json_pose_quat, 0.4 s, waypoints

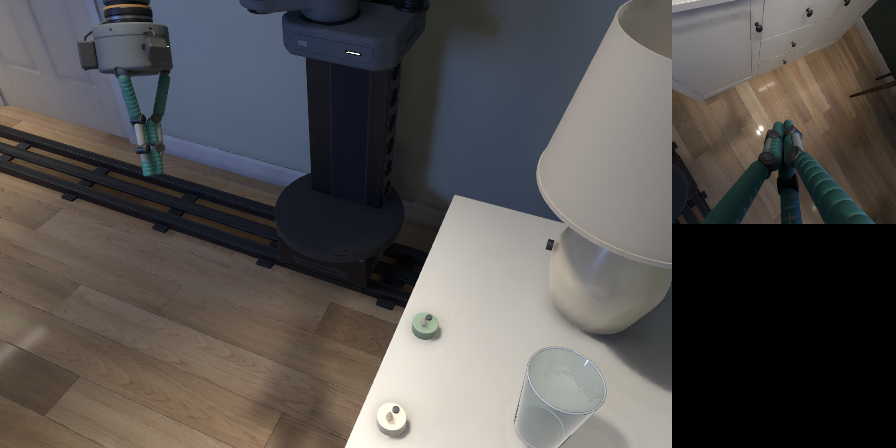R 764 34 158, 43 26 -87, 85 21 48, 2. Base. Camera 1231 549 642, -66 -30 -68, -41 91 0
{"arm": {"position": [0.764, 0.034, 0.158], "rotation": [0.095, 0.581, 0.772, 0.240], "gripper": 0.002}, "base": [0.000, 0.000, 0.000]}

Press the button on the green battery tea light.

{"arm": {"gripper": 0.000}, "base": [0.000, 0.047, 0.000]}
